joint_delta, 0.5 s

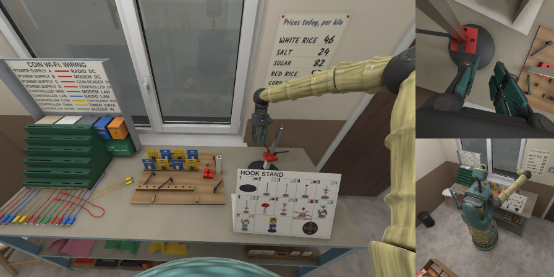R joints 122 29 34 84 -47 -75 -155, 794 -272 230, -29 -5 -96, -6 100 -3, 30. Torso joints 658. Base. Camera 136 0 772, 78 1 -63, 1 -100 0

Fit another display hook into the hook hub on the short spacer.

R477477514591627577752500 B500500500
